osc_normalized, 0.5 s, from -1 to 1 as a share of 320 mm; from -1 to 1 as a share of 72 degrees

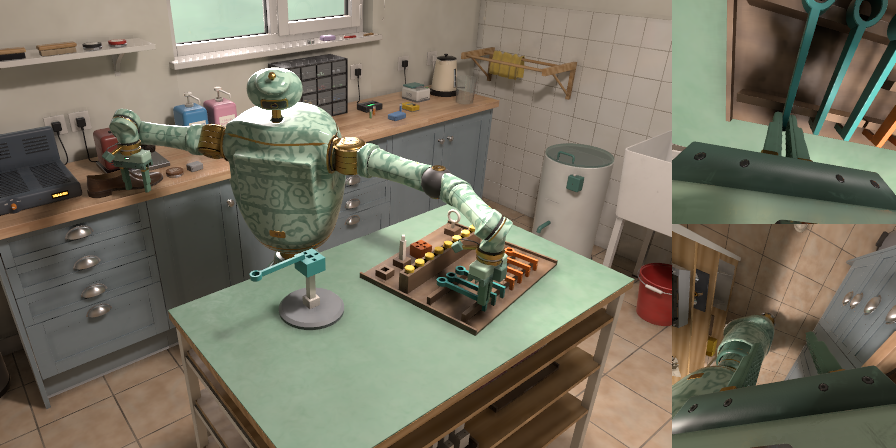R 336 -392 185, -2 0 -100, 1 -100 0, 60. L 437 707 52, 0 0 -100, -90 44 0, 7. Base. Camera 1688 721 904, -84 -28 -47, -31 95 -1

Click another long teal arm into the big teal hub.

[0.000, 0.000, 0.000, 0.000, 0.000, 0.000, -0.09, 0.051, -0.233, 0.226, -0.004, 0.000, -0.020, 1.00, 0.000, 0.000, 0.000]
